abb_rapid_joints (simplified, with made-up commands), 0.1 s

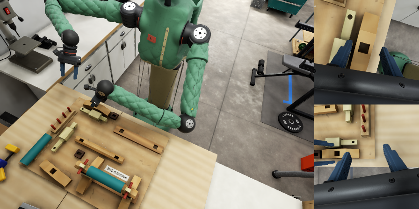R joints 80 80 -74 137 -113 72 50, 626 -355 236, 56 11 -82, 18 -98 0, 66. L joints 60 17 -67 111 -112 83 -4, 643 -195 102, 3 -47 -88, -100 -5 -1, 58. Torso joints 862. Base. Camera 1084 326 1018, -54 -15 -83, -40 91 10
T_ROB_R: MoveAbsJ [79.9,80.1,-74.1,137.4,-113.3,71.5,50.1], v10, fine, tool0;
T_ROB_R: g_MoveTo 65.6;
T_ROB_L: MoveAbsJ [60.0,17.4,-66.8,110.5,-112.5,82.6,-4.2], v10, fine, tool0;
T_ROB_L: g_MoveTo 57.7;
Set_torso [862.4];
Set_base [0.0,0.0,0.0];

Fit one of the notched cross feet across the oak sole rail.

T_ROB_R: MoveAbsJ [80.0,79.9,-74.0,137.5,-113.3,72.3,50.7], v30, fine, tool0;
T_ROB_L: MoveAbsJ [60.2,15.5,-67.4,108.4,-111.2,82.1,-7.1], v200, fine, tool0;
